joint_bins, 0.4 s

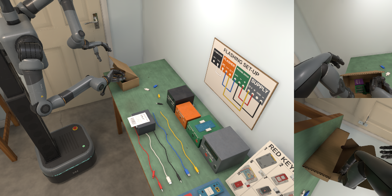R joints -17 21 -19 113 20 -9 -84, 555 -213 107, 93 -27 -24, 30 95 8, 0, tips 15 32 123, 23 47 124, 6 47 122, -12 35 113. L joints 119 24 -106 110 -127 76 -30, 487 -87 248, 39 -23 -89, -89 -36 -29, 84, tips 17 3 124, 28 -97 125, 6 -97 124, -17 -97 121. Torso joints 723. Base. Camera 73 -1282 990, 39 62 -68, 84 -54 0

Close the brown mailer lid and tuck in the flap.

128 128 128 128 128 128 128 0 128 128 128 128 128 128 128 128 128 128 128 128 133 133 130 106 149 90 48 223 128 128 128 128 128 128 128 128 128 128 128 128 128 128 128 128
